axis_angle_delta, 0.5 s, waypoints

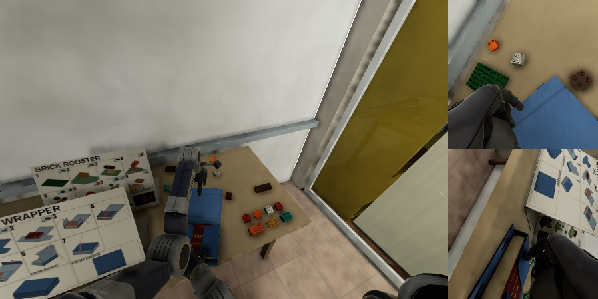R 338 97 806, 77 -10 -63, 14 99 1, 49, tips 12 3 124, 13 90 125, 6 43 74, -10 40 66, -21 39 59. L 583 66 854, -33 7 -94, -93 18 33, 49, tips 15 -3 125, 15 -90 125, 6 -44 74, -10 -40 66, -21 -39 60. Base. Camera 116 -7 1444, 79 -6 -61, -7 -100 0

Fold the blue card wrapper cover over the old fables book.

right position: 0.1 -0.1 -0.9; rotation: -0.48 0.87 0.03 1.2; gripper: 4.6; thumb: 0.8 0.4 0.1; index: 0.7 0.3 0.0; middle: 0.0 0.0 0.1; ring: 0.0 0.0 0.0; little: 0.0 0.0 0.1
left position: 4.9 -1.1 -1.7; rotation: 0.17 0.84 0.52 3.0; gripper: 4.9; thumb: 0.0 0.0 0.0; middle: 0.0 0.0 0.0; ring: 0.0 0.0 0.0; little: 0.0 0.0 0.0
base: 0.0 0.0 0.0
